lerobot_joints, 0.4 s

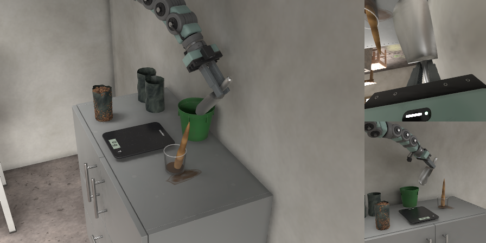R joints -65 -11 -36 34 -61 -11 11, 383 213 257, 73 20 -65, -23 97 5, 17. Torso joints 582. Camera 1410 -416 850, -78 38 -51, 43 90 2
{"j1.pos": -65.2, "j2.pos": -10.6, "j3.pos": -36.2, "j4.pos": 34.4, "j5.pos": -61.0, "j6.pos": -10.5, "j7.pos": 11.4, "grip.pos": 15, "t1.pos": 581.9}

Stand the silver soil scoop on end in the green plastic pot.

{"j1.pos": -85.9, "j2.pos": -11.8, "j3.pos": -32.4, "j4.pos": 32.4, "j5.pos": -105.4, "j6.pos": -11.3, "j7.pos": 71.1, "grip.pos": 1, "t1.pos": 582.8}
